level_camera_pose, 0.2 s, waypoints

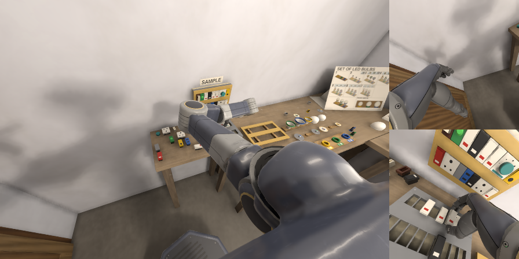R 164 533 593, -14 99 3, -33 -7 94, 39, tips 15 19 124, 23 73 125, 6 73 125, -10 43 56, -22 42 51. L -467 274 29, 0 100 0, 57 0 -82, 96, tips 15 12 123, 21 -106 124, 4 -106 125, -13 -107 122, -28 -104 102. Base. Head -35 45. Camera 589, 0 70 71, 100 0 0
R541633398486599503467493594039t500500500i500500500m500500500r500500500l500500500 L383569257500600500557500418096t500500500i500500500m500500500r500500500l500500500 B500500500 E500500

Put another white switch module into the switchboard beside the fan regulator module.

R540634398499600500466499594024t501518496i500492498m500490497r501499501l501499501
